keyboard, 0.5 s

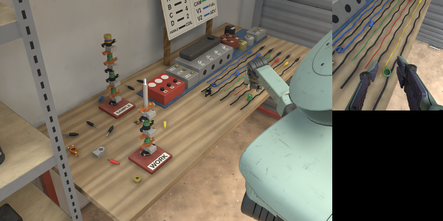R 406 870 1330, 15 77 62, 97 0 -23, 42. Base. Camera 1674, 0 61 79, 100 0 0

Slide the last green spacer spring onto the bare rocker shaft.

> f35 x4
